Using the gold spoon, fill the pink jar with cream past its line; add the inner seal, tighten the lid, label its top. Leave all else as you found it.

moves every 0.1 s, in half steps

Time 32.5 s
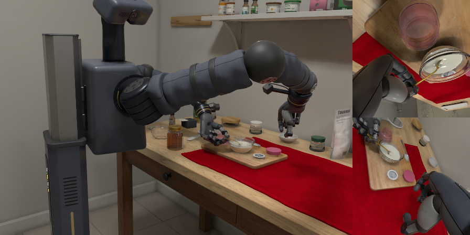C513 R593579537500600500502500600034t516513610i515581610m506544574r490540566l478539560e552512450 L550595578563512424524403504000t516463624i520450623m505452621r490460566l479461560e462543658

hold
L502504501495500496500
L506508502491500490500
L502510501499500482500e490508504
L496506498511500474500
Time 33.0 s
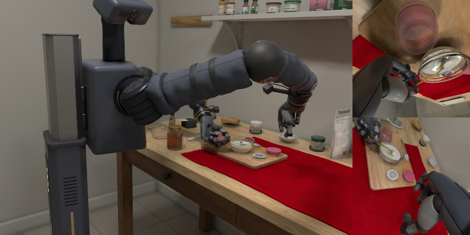C513 R593579537500600500502500600034t516513610i515581610m506544574r490540566l478539560e552512450 L550597578564506423517402506000t516462624i523451623m505451622r490460566l479461560e461546658

L492500494517500470500
L488494488516502472500e499478502
Re499504497 L487492479511504479500e482540506
L491494492509500484500e459604504
L492496508510496487500e454600500
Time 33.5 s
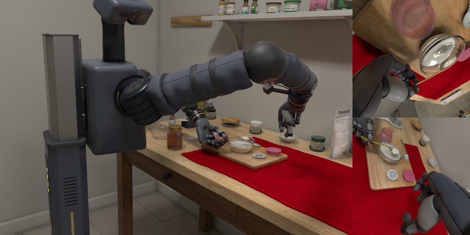C513 R594579537500600500503500600034t516513610i515581610m506544574r490540566l478539560e552512450 L548595575563501423495400494000t516462624i523451623m505451622r490460566l479461560e456553659

L494496508510498487500e467566497
L494494498508500486500e478548495
L493494495509500484500e479544493
L494494498505500487500e483532495
hold
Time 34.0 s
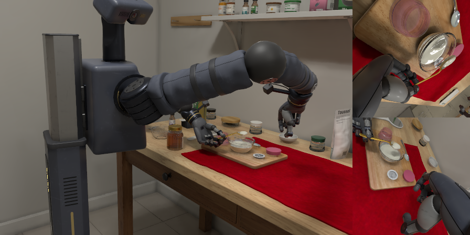C513 R594579537500600500502500600034t516513610i515581610m506544574r490540566l478539560e552512450 L546594575564499423482403486000t516462624i523451623m505451622r490460566l479461560e449566658

hold
hold
hold
hold
hold
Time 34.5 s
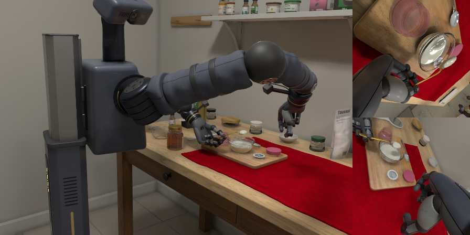C513 R593579537500600500502500600034t516513610i515581610m506544574r490540566l478539560e552512450 L546594575564499423482403486000t516462624i523451623m505451622r490460566l479461560e449567658

hold
hold
hold
L493502512499508502500
L484502528496516505500
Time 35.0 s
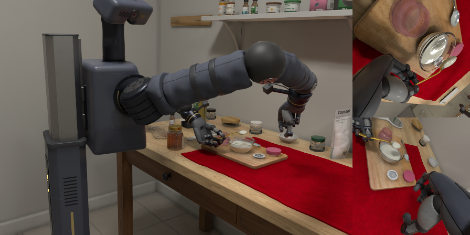C513 R593579537500600500502500600034t516513610i515581610m506544574r490540566l478539560e552512450 L546594576562499422482402487000t516462624i523451623m505451622r490460566l479461560e448565658

L478502543494520508500e464482513
L474500550492526509500e460500507
L469500558493528510500e463496506
L461496566498528510500e465488507
L457492566504524510500
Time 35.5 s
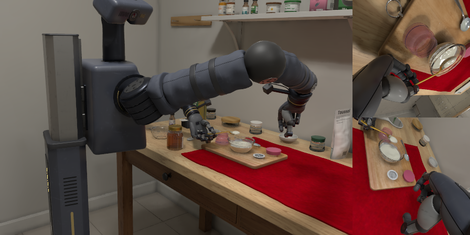C513 R593579537500600500502500600034t516513610i515581610m506544574r490540566l478539560e552512450 L538595588546500411489401494000t516462624i523451623m505451622r490460566l479461560e438562661

L455490566508520512500
L457488564513520514500
L461488562517520516500
L474484545527518518500
L492476525542520524500
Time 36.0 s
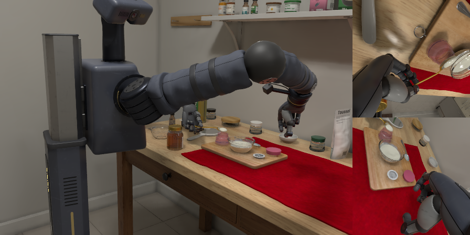C513 R593579537500600500502500600034t516513610i515581610m506544574r490540566l478539560e552512450 L526592607526518405501402482000t516462624i523451623m505451622r490460566l479461560e434556663

L507470509551520528500
L514468504555518530500
L515470500557520531500e606438482
L517470496557520529500
L518472494556524526500e603434461
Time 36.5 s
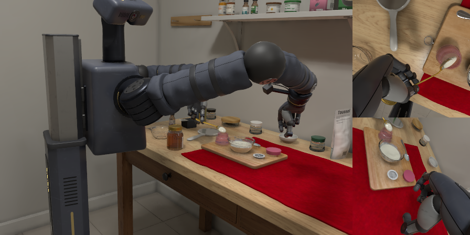C513 R593579537500600500502500600034t516513610i515581610m506544574r490540566l478539560e552512450 L527585609497565424518425436000t516462624i523451623m505451622r490460566l479461560e458542659

L517476492554528521500e593424455
L517478490553530518500e584406445
L517480490554532516500e576398434
L517484490555534515500e570400421
L518484488553534514500e565404408
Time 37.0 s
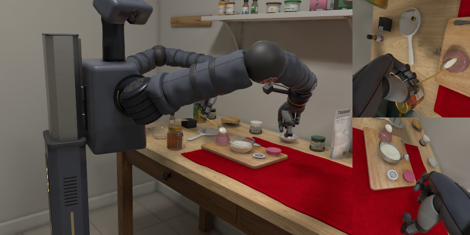C513 R593579537500600499502501600034t516513610i515581610m506544574r490540566l478539560e552512450 L530581608467589469504468405000t516462624i523451623m505451622r490460566l479461560e481518643

L514486487550534515500e556412398
L513486486548532514500e550438402
L510490487537524511500e539470428
L507496490525516508500
L503498497514510504500
